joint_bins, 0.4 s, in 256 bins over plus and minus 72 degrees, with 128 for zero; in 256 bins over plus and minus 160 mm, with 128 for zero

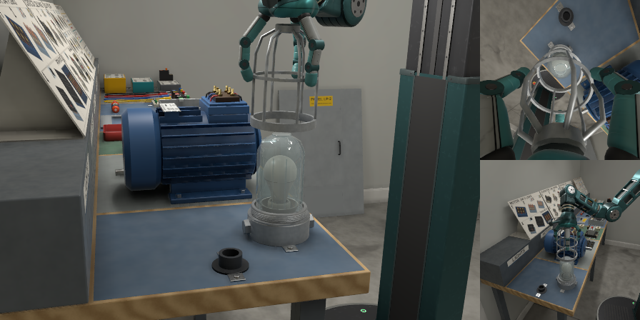R joints -22 34 88 41 -108 119, 497 240 295, 1 0 -100, 19 -98 0, 106, tips 0 -62 153, 53 31 152, -52 30 153. Torso joints 842. Base. Camera 931 1007 387, -40 -88 -27, -91 41 2

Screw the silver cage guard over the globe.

128 127 107 129 131 97 157 128 128 128 128 128 128 128 128 128 128 128 128 128
